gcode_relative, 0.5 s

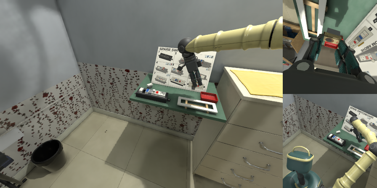R 773 -321 130, -15 -46 -88, 95 -31 0, 43. Camera 139 3 464, 82 4 -57, 4 -100 0

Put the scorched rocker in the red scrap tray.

G91 G1 X-5.4 Y-103.6 Z-10.7 A0.0 B0.0 C0.0 S33.3
